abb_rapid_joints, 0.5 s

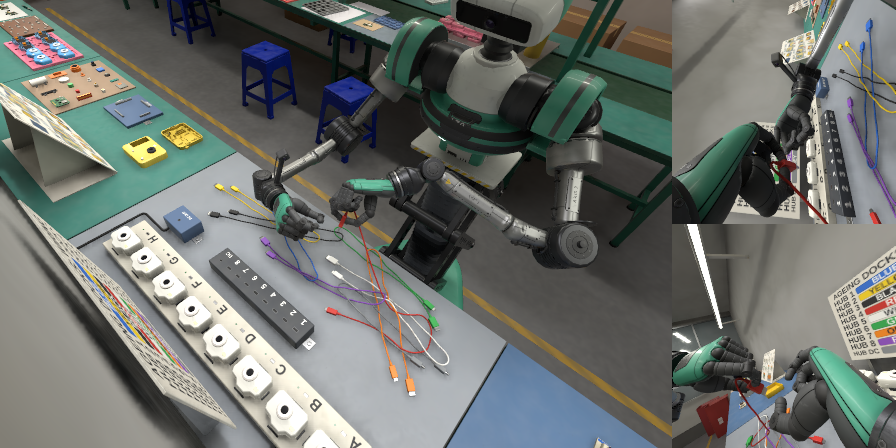R joints 37 17 -11 68 117 -73 -26, 547 -70 185, -32 93 -19, 79 38 49, 15, tips 17 26 107, 17 68 107, 6 44 74, -10 40 66, -21 39 60. L joints 56 32 -62 120 15 -56 4, 525 -37 205, 74 2 -68, -33 89 -33, 0, tips 17 -35 107, 19 -54 109, 6 -45 63, -10 -43 56, -22 -42 51. Torso joints 274. Base. Camera 952 289 796, -53 -42 -74, -67 74 6
T_ROB_R: MoveAbsJ [36.5,17.1,-11.5,67.9,117.0,-73.0,-26.3], vmax, fine, tool0;
T_ROB_R: g_MoveTo 14.6;
T_ROB_R: Set_thumb [17.2,26.2,106.7];
T_ROB_R: Set_index [17.1,67.9,107.4];
T_ROB_R: Set_middle [6.2,43.7,74.1];
T_ROB_R: Set_ring [-9.8,40.1,65.7];
T_ROB_R: Set_little [-21.4,39.3,59.9];
T_ROB_L: MoveAbsJ [55.9,32.1,-61.7,119.7,14.6,-56.3,3.8], vmax, fine, tool0;
T_ROB_L: g_MoveTo 0.0;
T_ROB_L: Set_thumb [16.5,-35.3,106.8];
T_ROB_L: Set_index [18.6,-54.3,109.2];
T_ROB_L: Set_middle [6.4,-45.4,63.1];
T_ROB_L: Set_ring [-10.0,-42.7,56.1];
T_ROB_L: Set_little [-21.8,-41.9,50.9];
Set_torso [274.0];
Set_base [0.0,0.0,0.0];

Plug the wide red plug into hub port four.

T_ROB_R: MoveAbsJ [36.8,16.9,-11.6,67.3,117.0,-73.1,-26.5], vmax, fine, tool0;
T_ROB_R: g_MoveTo 14.3;
T_ROB_R: Set_thumb [17.2,26.3,106.7];
T_ROB_R: Set_index [17.0,67.8,107.3];
T_ROB_R: Set_middle [6.2,43.9,74.3];
T_ROB_R: Set_ring [-9.9,40.3,65.7];
T_ROB_R: Set_little [-21.2,39.3,60.0];
T_ROB_L: MoveAbsJ [55.9,32.1,-61.7,119.3,14.7,-56.1,3.7], vmax, fine, tool0;
T_ROB_L: Set_thumb [20.3,-58.2,91.5];
T_ROB_L: Set_index [24.2,-32.4,91.8];
T_ROB_L: Set_middle [6.5,-45.5,63.0];
T_ROB_L: Set_ring [-10.1,-43.0,56.0];
T_ROB_L: Set_little [-21.5,-41.9,50.7];
Set_base [24.5,1.0,-1.3];
